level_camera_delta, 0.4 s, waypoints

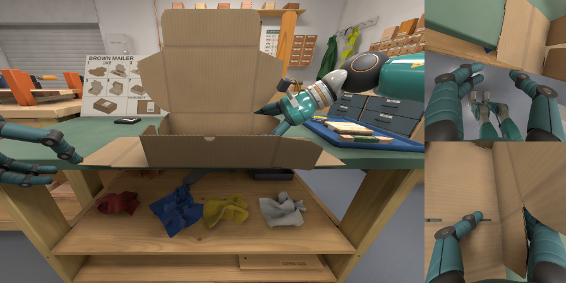R 114 133 372, -73 61 30, 6 -38 92, 45, tips 0 -31 145, 12 32 147, -12 31 147. L -283 146 217, 35 82 46, 88 -45 13, 45, tips 0 34 145, 12 -28 146, -12 -28 146. Base. Head 0 24. Camera 1012, 0 40 91, 100 0 0

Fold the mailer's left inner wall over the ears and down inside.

R499516501501501499510t500487502i500495499 L500506501500500500503t500500501i500497501m500496501 B500500500 E500499
